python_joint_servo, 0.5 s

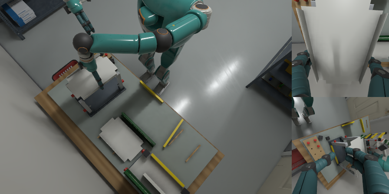R joints 144 69 -119 95 -21 59 138, 469 -90 316, 4 60 -80, 28 76 59, 23, tips 0 -21 145, 12 20 147, -12 20 147. L joints 119 32 -85 48 -74 93 126, 611 67 248, 13 -1 -99, 8 100 0, 126, tips 0 76 144, 12 -78 144, -12 -77 145. Torso joints 472. Base. Camera 736 526 1092, -25 -23 -94, -70 72 1
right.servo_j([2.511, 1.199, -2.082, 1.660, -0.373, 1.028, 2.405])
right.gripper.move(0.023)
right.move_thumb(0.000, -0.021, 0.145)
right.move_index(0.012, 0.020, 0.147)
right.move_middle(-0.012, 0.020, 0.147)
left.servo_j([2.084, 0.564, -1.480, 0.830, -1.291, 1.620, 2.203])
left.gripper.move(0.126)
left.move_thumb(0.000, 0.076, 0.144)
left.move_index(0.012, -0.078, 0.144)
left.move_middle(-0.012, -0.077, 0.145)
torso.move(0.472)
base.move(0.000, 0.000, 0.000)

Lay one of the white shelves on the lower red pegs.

left.servo_j([2.073, 0.546, -1.485, 0.808, -1.296, 1.617, 2.194])
left.gripper.move(0.122)
left.move_thumb(0.000, 0.048, 0.151)
left.move_index(0.012, -0.056, 0.151)
left.move_middle(-0.012, -0.052, 0.152)
